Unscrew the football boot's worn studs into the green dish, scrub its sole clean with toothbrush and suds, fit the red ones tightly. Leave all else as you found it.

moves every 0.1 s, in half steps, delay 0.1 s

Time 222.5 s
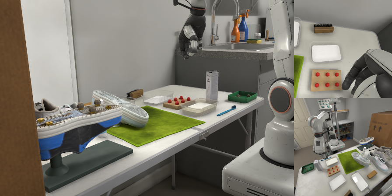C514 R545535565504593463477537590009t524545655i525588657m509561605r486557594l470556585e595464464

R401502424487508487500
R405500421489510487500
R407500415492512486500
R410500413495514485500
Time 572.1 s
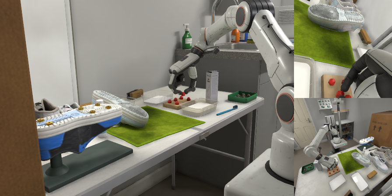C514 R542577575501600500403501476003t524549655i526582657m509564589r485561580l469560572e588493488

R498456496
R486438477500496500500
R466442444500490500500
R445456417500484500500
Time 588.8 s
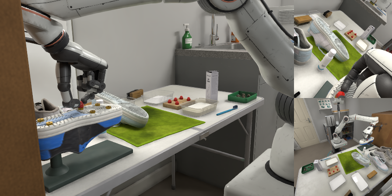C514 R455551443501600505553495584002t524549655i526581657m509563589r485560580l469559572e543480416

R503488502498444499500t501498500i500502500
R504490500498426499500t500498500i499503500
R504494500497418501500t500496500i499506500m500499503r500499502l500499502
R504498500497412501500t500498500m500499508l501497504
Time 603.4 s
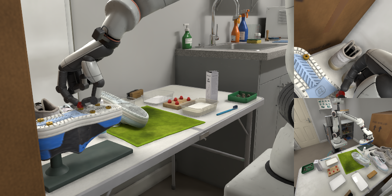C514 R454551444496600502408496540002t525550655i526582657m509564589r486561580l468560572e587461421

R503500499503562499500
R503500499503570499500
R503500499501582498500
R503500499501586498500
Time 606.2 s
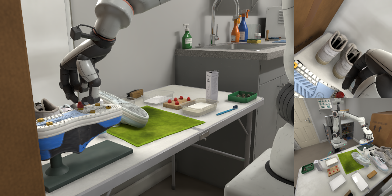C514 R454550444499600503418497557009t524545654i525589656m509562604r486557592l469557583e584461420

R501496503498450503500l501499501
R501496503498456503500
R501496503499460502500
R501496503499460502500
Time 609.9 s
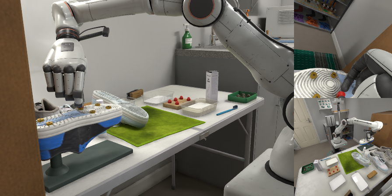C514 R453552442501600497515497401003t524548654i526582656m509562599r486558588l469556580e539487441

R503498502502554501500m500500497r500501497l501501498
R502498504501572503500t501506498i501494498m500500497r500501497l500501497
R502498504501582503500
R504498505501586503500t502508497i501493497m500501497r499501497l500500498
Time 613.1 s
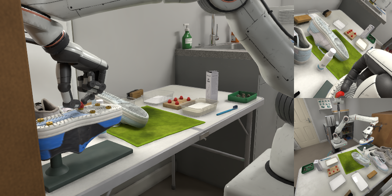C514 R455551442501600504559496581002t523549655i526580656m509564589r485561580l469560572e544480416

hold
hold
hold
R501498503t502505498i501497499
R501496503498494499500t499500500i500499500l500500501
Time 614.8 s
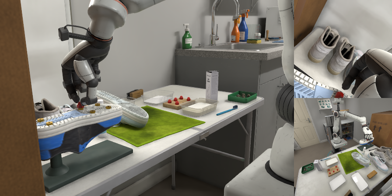C514 R454550444499600504427497569009t524545655i525588656m509562604r486557592l469556583e581462419

R501496503498442503500
R501496503498450503500
R501496503498458503500
R501496503498460503500
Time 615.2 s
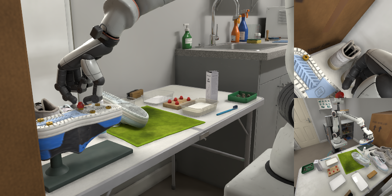C514 R454550444498600502406497534009t524545655i525588656m509562605r486557594l470556585e587461421

R499496502499462502500
R499496502499462502500
R502498501497462501500
R502500501497458501500
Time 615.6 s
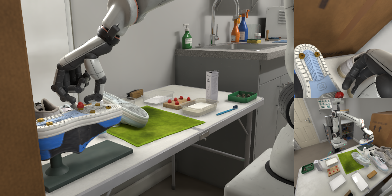C514 R454550444497600502400497502009t524545655i525588656m509562605r486557594l470556585e586461423

R500502500497454501500
R497504501497450501500
R497502501497448501500
R500502500497448501500
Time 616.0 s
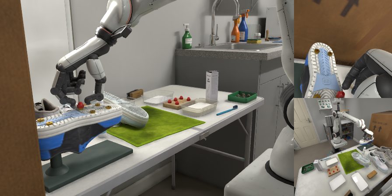C514 R453551444497600500404497471009t524545655i525588656m509562605r486557594l470556585e581462425

R500500500497458501500
R500500500497478501500
hold
hold
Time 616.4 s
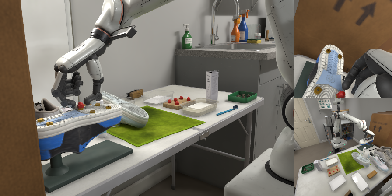C514 R453552444497600499414497449009t524545655i525588656m509562605r486557594l470556585e574464429

Rt500502500i500498500
Rt500505500i500495500
hold
Rt500504500i500495500
Ri500495500
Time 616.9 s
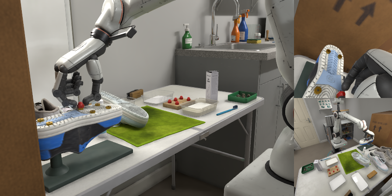C514 R453552444497600499414497449002t524549655i525584657m509562605r486557594l470556585e574464429

Rt500498500i501495500
Rt500499499i500499499
Rt501503498i501496497m500500499r500500498l500500499
Rt501505498i501495497m500500497r500500497l500500498
Rt501505499m500500496r500500497l500500497
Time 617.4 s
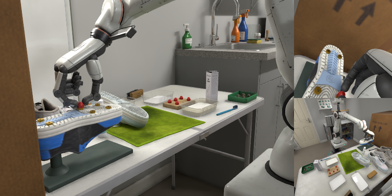C514 R453552444497600499414497449001t524549654i526582657m509562605r486557593l470556584e574464429

Rt501506498i501494497r500500497
Ri501493497m500500497r500501497l501500498
Rm500500497r500501497l501501497
Rt500507497i501492496m500500496r500501497
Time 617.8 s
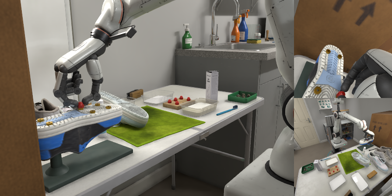C514 R453552444497600499414497449001t525550654i526582657m509562600r486558589l470556581e574464429

R503498499500502500500t501508497m500500496r500501497l500501497
R504498500502520501500i502491496m500501496r500501497l500501497
R504498500502542501500
R506500501500552500500t501509496i502490495m500500498r499501498l500500498
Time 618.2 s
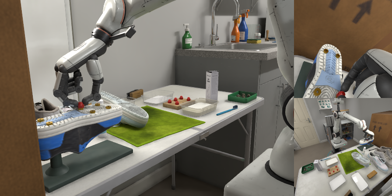C514 R453552444497600500407497463001t525550655i526582657m509563595r486559585l470558577e578463427

R506500501500554500500t501510495i502489494m500500499
R504500500502552501500i502488494
R504500500502546501500t501511495m500500501l501500501
R504500500502542501500i502487493r500500501
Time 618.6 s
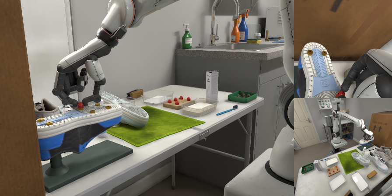C514 R453551444497600500400497500001t524550655i526582657m509563594r485559584l469558576e585461423

R504500500502540501500t502512494
R504500500502540501500t502513494i502486493m500500501
R506500501503540499500i503486492
R506500501503542499500t503514494i503485492
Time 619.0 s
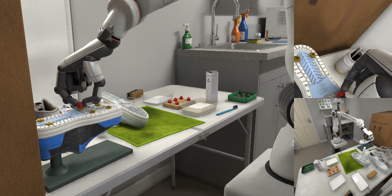C514 R453551444496600501403496525001t523550655i525582657m509562595r486559585l470558577e587461422

R505500503502544501500t504515493i503484491
R505500503500546500500
R506500501501548498500t505516492i503483491m500500499r500500499
R504500500503546499500t506517491
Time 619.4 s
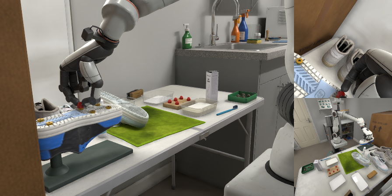C514 R454551444497600502419496559001t521550655i526582657m509562595r486559585l470558577e586461420

R503500499503540499500
R503500499501524498500t506518490i503483490l500500499
R501500498501510498500
Rt507519490i504482490m500500499r500500499
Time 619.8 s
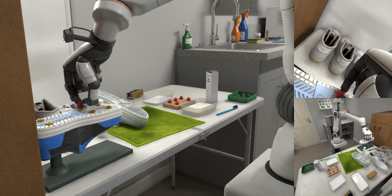C514 R454551444497600503432496573000t521550655i526581657m509562594r486559584l469558576e582462419

hold
Rt506517492i503485492
Rt502506498i496493496
Rt500499500i494501500m500500501
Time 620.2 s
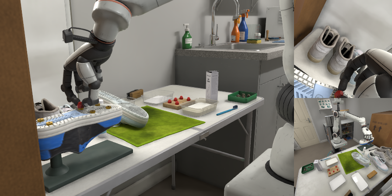C514 R454551444498600503432496574000t520551655i529581657m509562593r486559583l469557576e582462419

Rt501498500i497502500
Rt500497500i499502500
Rt500496500i499503499
Rt500495500i498506499m500500501r500500501l500500501
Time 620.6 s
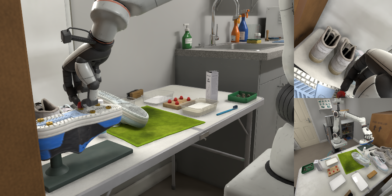C514 R454551443498600503432496573003t521548655i526583657m509562594r486559583l469557576e582462419

Rt502497500m500499506r500498504l501498503
Rt503499500m500499508r500497505l501497504
Rm499500507r500497505l501498504
R502496501499498502500r500499504
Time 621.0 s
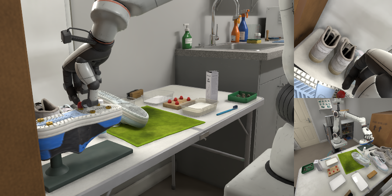C514 R454551444498600503432496573009t523545655i525589656m509561601r486557588l469555579e582462419

R502494501500484500500t501500500m500501503r500500503l501500503
R501494503500466500500i500499500r500500502
R502498501500456500500m500500502r500501502l501500502
R502502501499456502500r500501502l500501502
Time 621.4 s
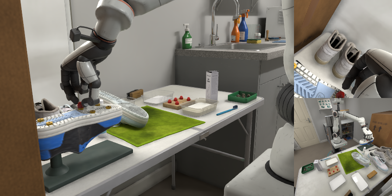C514 R454551444498600503421496561009t524545655i525589656m509562605r486556592l470554583e584461420

R502500501499462502500
R502500501499470502500
R501498503499484502500
hold
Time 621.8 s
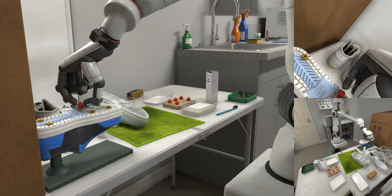C514 R454551444497600503408496538009t524545655i525588656m509562605r486557594l470555584e587461421

R502498501
hold
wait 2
R503500499500520500500t500505500i500495500
R504500500500542500500
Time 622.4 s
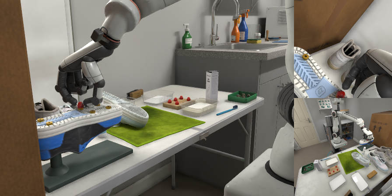C514 R454551444497600502408496538009t524545655i525588656m509562605r486557594l470555584e587461421

R503498499500542500500i500495500
R502496501500524500500t500503500i500495500
Ri500495500
Rt500498500i500495500
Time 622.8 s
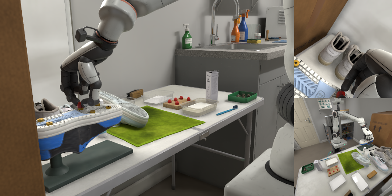C514 R454551444497600502420496560001t524550655i525582657m509561605r486557594l470555584e585461420

Rt501502498i501497498
Rt501509495i502491494m500500497r500500497l501501498
Rt501506497i501494496m500500496r500500496l501501497
Rt501508497i501493497m500500496r500500496l500500497
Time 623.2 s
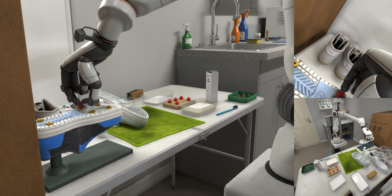C514 R454551444497600502420496560001t524549654i526581657m509562603r486557592l470556583e585461420

R503498499500504500500i501492497m500500497r500501497l500500497
R503498499502518501500t501509496i502492496m500500497
R503498499502528501500i502491495r500501498
R503500499500534500500
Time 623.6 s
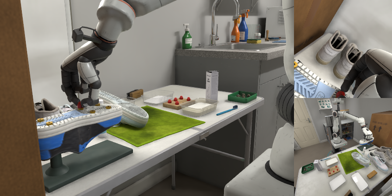C514 R454551444497600503425496567001t523549655i526581657m509562599r486558588l470556580e583462420

R503500499500538500500t502510496i501490495m500500499l500501499
R503498499500536500500t503511496i501489495
R503498499500528500500
Rt504512494i502488494m500501499r499500499l501500499
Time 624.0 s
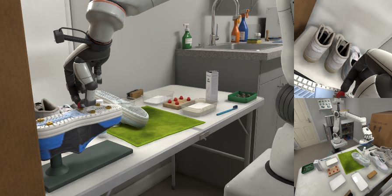C514 R454551444497600503443496582000t522550655i526581657m509562598r486558587l469557579e579462419

R503500499501504498500
Rt505513494i503487493m500500499r500501499
Rt505514493m500500499r500501499
Rt503509496i502492496r500500499
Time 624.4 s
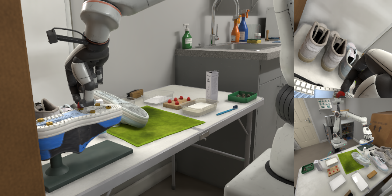C514 R454551444498600504448496585001t523550655i526581657m509562597r486559586l470557578e577463419

Rt500501499i500499499m500500501r500499500
Rt499499500i499501500m500500501
Rt499498500i499502500
Rt500497500i499502500
Rt500496500i499503500
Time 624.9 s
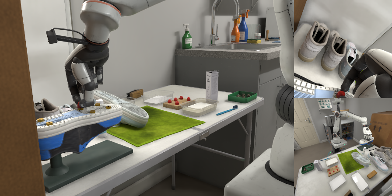C514 R454551443498600504448496586003t522548655i526582657m509562597r486558586l470557578e577463418

Rt501496500i499506500m500500502r500500503l500499502
Rt501498500m500499504l500498503
Rm500499505r500500503l500499505
Rt501500500m500499504r500500503l501500502
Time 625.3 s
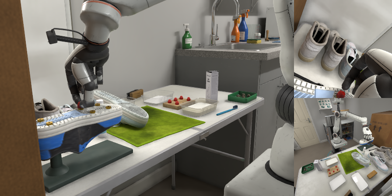C514 R454551444498600504448496586009t523545655i525589657m509561601r486558589l469555581e577463418

Ri500499499m500500503r500500503l501500503
R502496501t501501500m499501503r500500503
R502492501
R502484501r500499502l500500501
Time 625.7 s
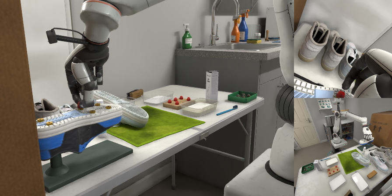C514 R454551444498600504448496586008t524545655i525588656m509561604r486558593l470555584e577463418

R503474499
R503464499m500500501
R502464501
R502478501
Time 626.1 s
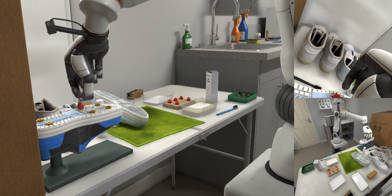C514 R454544444498600504448496586008t524545655i525588656m509561605r486557594l470555585e579463419

hold
hold
hold
R502508501500488500500
R502518501500478500500
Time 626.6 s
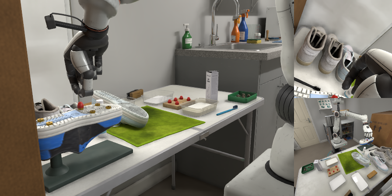C514 R454544444498600504448496586008t524546655i525588656m509561605r486557594l470555585e579463419

R502522501499484502500
R502522501
R502522501
R503520499500500500500
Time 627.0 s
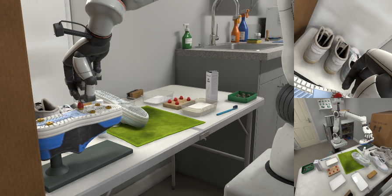C514 R454549444498600503440496580008t524546655i525588656m509561605r486557594l470555585e580462419

R503510499
hold
hold
R502498501500504500500t500502500i500497500
